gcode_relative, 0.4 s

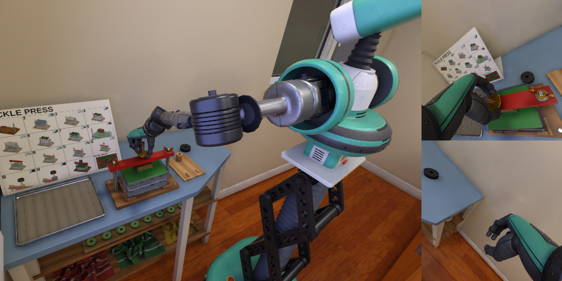R 446 -217 154, -1 0 -100, 98 18 0, 18, tips 15 30 125, 24 63 125, 6 63 126, -10 40 66, -21 39 60. L 431 469 177, 1 1 -100, -97 -25 -1, 35, tips 15 -20 125, 24 -70 125, 6 -71 125, -10 -43 56, -22 -41 51. Base. Camera -253 808 718, 60 -61 -52, -63 -76 15

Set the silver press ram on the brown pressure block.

T1 G91 G1 X0.0 Y0.0 Z0.0 A0.0 B0.0 C0.0 S17.9
T2 G91 G1 X-0.1 Y0.0 Z-0.5 A0.0 B0.0 C0.0 S36.0
T2 M100 (thumb) -1.4 15.5 3.0
T2 M100 (index) 1.2 -8.2 2.3
T2 M100 (middle) 0.0 -7.4 1.9
